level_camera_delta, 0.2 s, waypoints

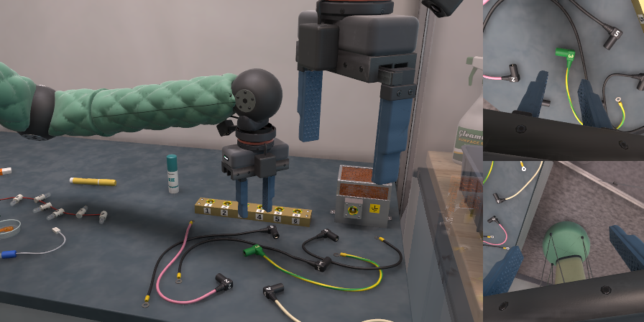R 95 149 410, 0 100 0, 40 0 -91, 110. L 23 389 750, 0 100 0, 89 0 45, 40. Camera 496, 0 37 93, 100 1 0

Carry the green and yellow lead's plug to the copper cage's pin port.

R500500500500500500500 L508512489500492500500
